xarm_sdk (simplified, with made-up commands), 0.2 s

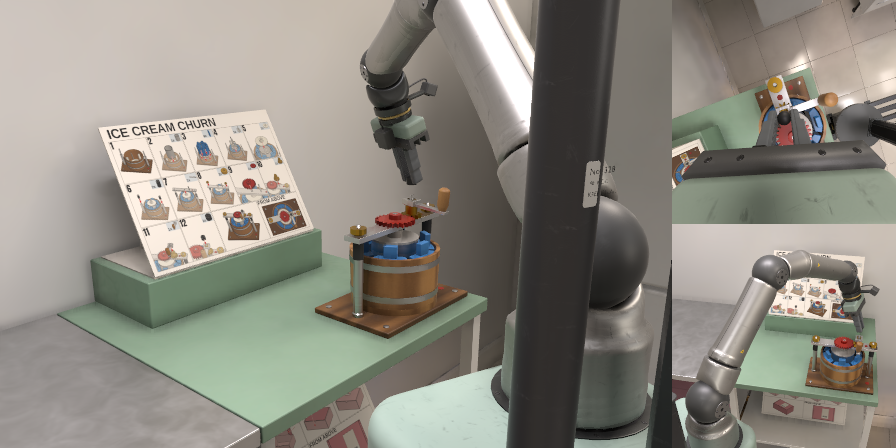R 651 -194 255, 4 -34 -94, -99 -11 0, 19. Base. Camera -409 505 512, 86 -43 -27, -45 -89 -1
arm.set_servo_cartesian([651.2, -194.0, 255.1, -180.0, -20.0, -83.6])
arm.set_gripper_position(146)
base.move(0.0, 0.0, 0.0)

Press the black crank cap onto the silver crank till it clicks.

arm.set_servo_cartesian([651.7, -195.3, 242.1, -180.0, -20.0, -83.6])
arm.set_gripper_position(64)
